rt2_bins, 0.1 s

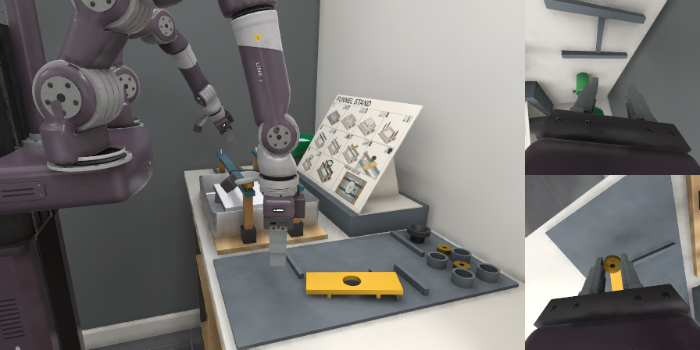R 365 -285 85, 0 0 -100, 30 95 0, 29. L 425 489 146, 45 36 -81, -16 93 33, 50. Base. Camera 192 -804 406, 26 92 -30, 96 -27 -1

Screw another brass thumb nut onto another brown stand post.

0 134 140 138 128 128 138 203 128 128 128 128 128 128 119 128 128 128
